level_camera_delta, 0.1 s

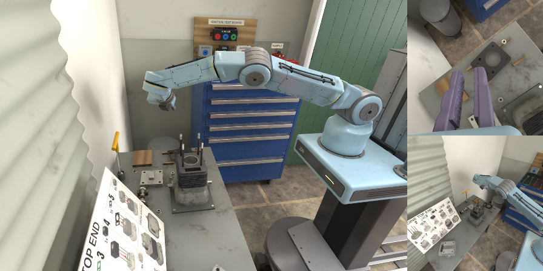R -111 416 920, 18 74 65, 96 0 -27, 14. Camera 691, 2 51 86, 100 -5 0

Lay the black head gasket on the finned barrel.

R494548508498478500500
